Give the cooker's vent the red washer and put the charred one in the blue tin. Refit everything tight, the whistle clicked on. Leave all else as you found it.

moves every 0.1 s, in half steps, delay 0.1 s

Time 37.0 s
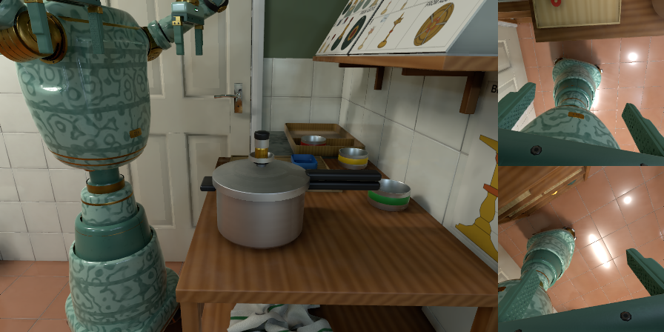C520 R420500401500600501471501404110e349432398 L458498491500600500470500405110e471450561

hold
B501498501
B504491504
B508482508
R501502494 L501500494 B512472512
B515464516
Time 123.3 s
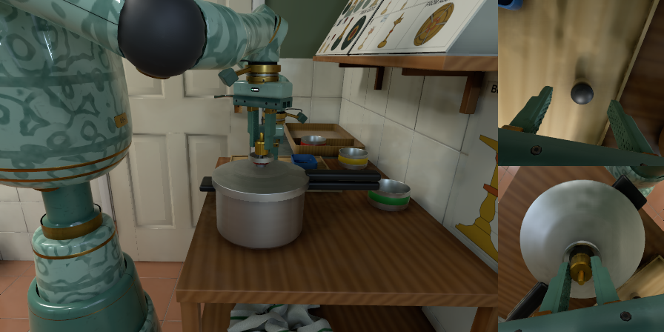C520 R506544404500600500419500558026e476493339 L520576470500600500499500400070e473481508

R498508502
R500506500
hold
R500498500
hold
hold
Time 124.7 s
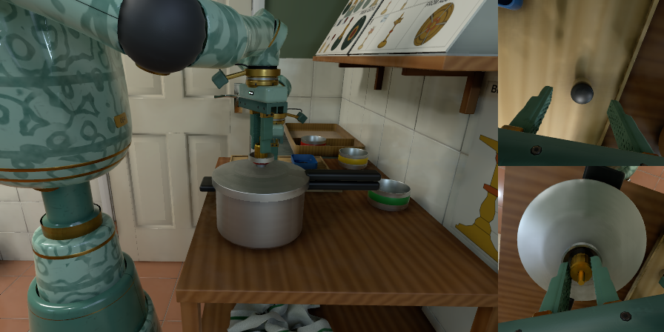C520 R505545405500600500460500592026e477491339 L520576470500600500499500400070e473481508

R500500500500616498500
R500500500500616498500
R500500498500614498500
R500500498500614498500
R500500498500616498500
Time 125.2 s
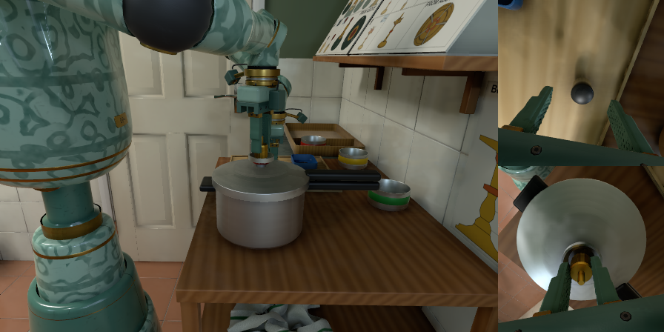C520 R505546405500600500559500581026e478486338 L520576471500600500499500400070e473481508

R500500498500614498500e502488498
R500500498500614498500
R500500498500616498500
R500500498500614498500
R498500498501614496500
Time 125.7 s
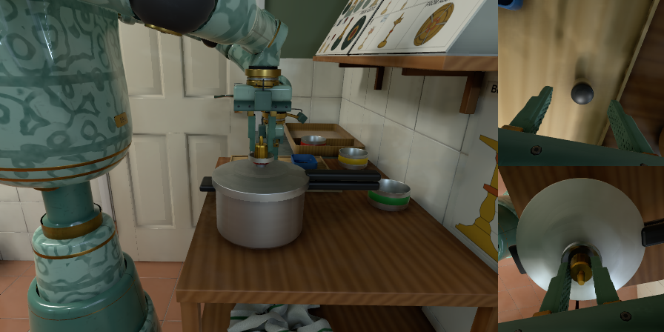C520 R506546405499600500599501489026e480482338 L520576471500600500499500400070e473481508

R498500498501614496500
R498500498500614498500
R498500498500616498500
R498500498500616498500
R498500498500614498500
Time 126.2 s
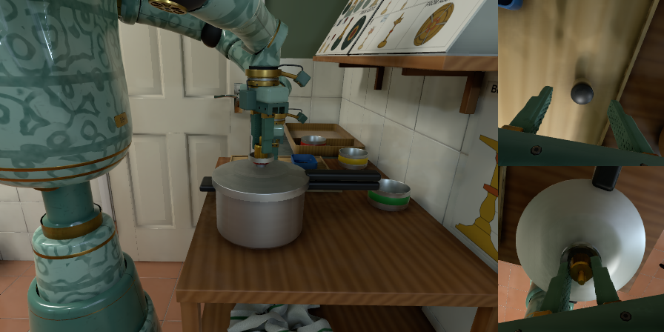C520 R506546405500600500541500409026e481476338 L520576470500600500499500400070e473481508

R498500498500614498500
R498500498500614498500
R498500500502614498500
R498500500502608498500
R498500500502568500500
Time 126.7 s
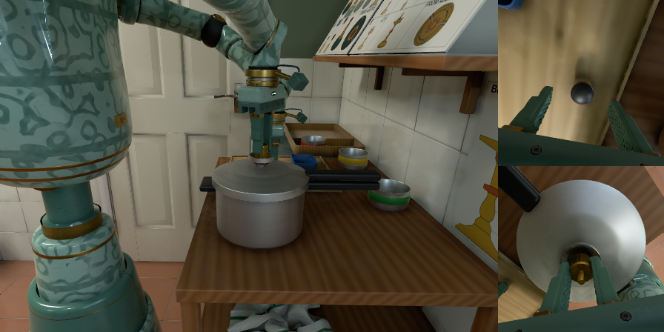C520 R506546404500600500441500419026e482470340 L520576470500600500499500400070e473481508

R498500500502526500500
hold
hold
R500502500500500500511
hold
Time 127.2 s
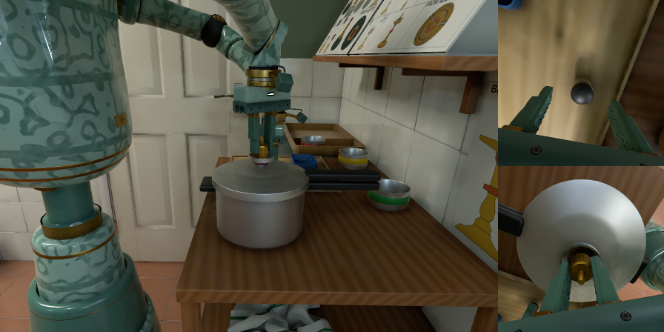C520 R506546404500600500420500440026e482468340 L520576470500600500499500400070e473481508

hold
hold
R498498500500492498500
R498498500500454500500
R498498500500412500500
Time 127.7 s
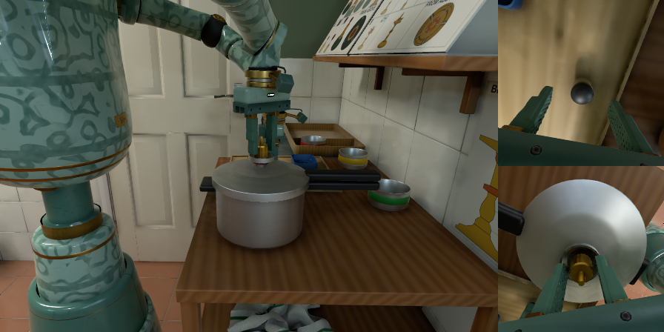C520 R506546404500600500423500436037e482468340 L520576470500600500499500400070e473481508

R500500500500390500500
R500500500498386502500
R500498500498386502500
R498498502500384502500
R498500500500386500500
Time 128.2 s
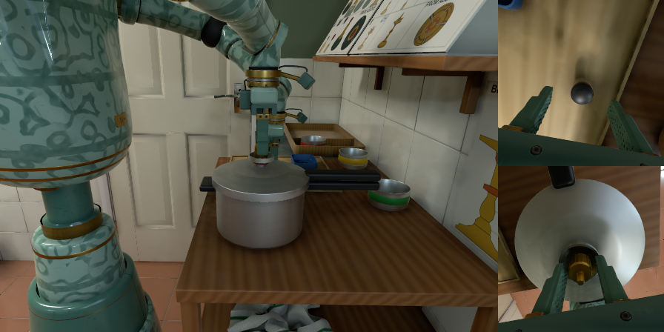C520 R506546404500600500512500401037e481474339 L520576470500600500499500400070e473481508

R498500500500386500500
R498498500498386500500
R498500500498386500500
R500500500498386502500e494528499
R500500500498386502500
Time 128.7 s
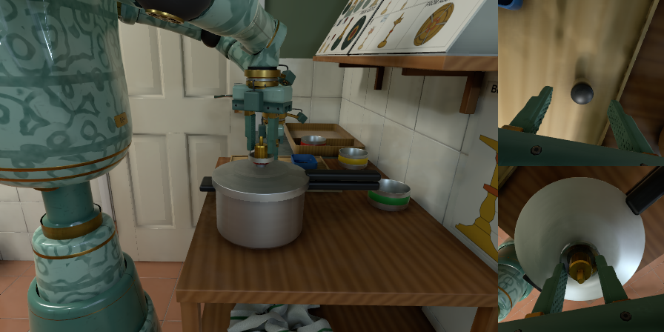C520 R506546404500600500592500460037e480479338 L520576470500600500499500400070e473481508

R498500500500386502500
R498498500500386500500
R498500500500386500500
R500498500500386500500
R500500500498386500500
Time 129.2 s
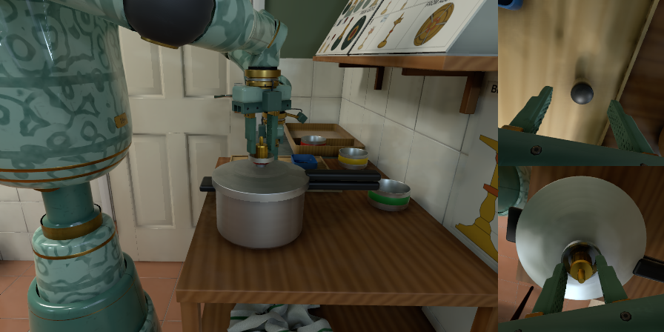C520 R506546405500600500580500559037e479485338 L520576470500600500499500400070e473481508

R500500500498386500500
R498500502500384502500
R498500500500384502500
R498498500500386500500
R498498502500386500500
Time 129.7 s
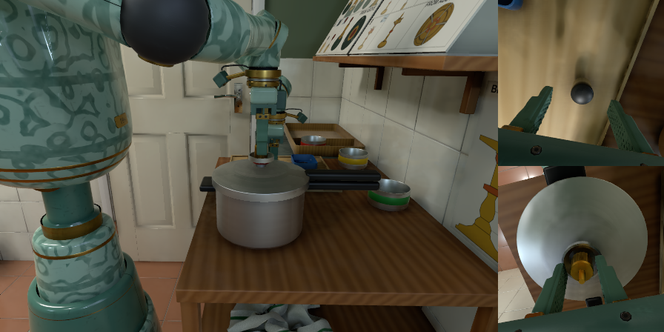C520 R506546405500600500489500599037e477490338 L520576470500600500499500400070e473481508

R498498502500386500500
R498500500500386502500
R500500500498386500500e491522506
R500500500500392500500
R498500500500432500500
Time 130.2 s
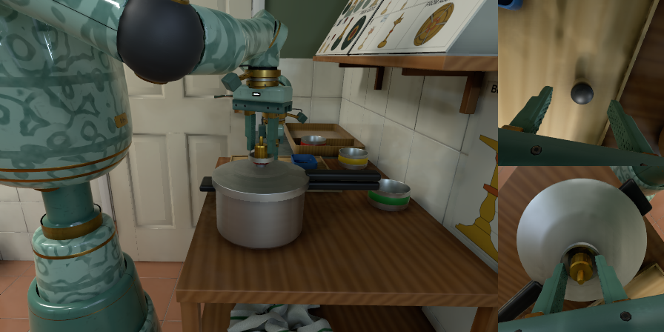C520 R506546405500600500409500541037e476494339 L520576470500600500499500400070e473481508

R498500500500474500500
hold
R500498500500500500463
hold
hold
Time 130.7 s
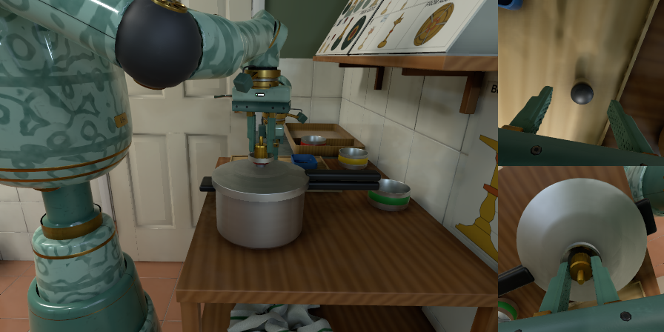C520 R506546405500600500402500521026e475496340 L520576470500600500499500400070e473481508

hold
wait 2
R498498500500548500500
R498498500500594500500
R498500500500614498500
R500500500500614498500
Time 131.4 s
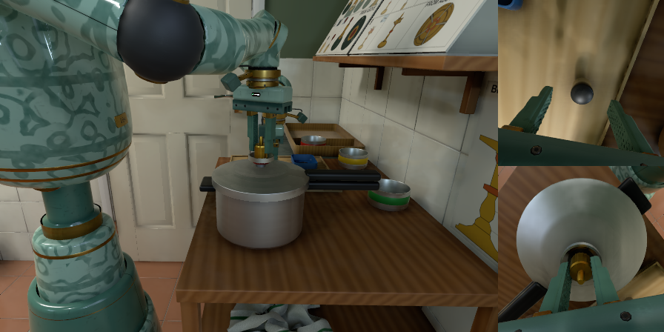C520 R506546405500600500420500560026e476494339 L520576470500600500499500400070e473481508

R500500498500614498500
R500500498500614498500
R500500498500614498500
R498500498500614498500e504488499
R498500498500616498500
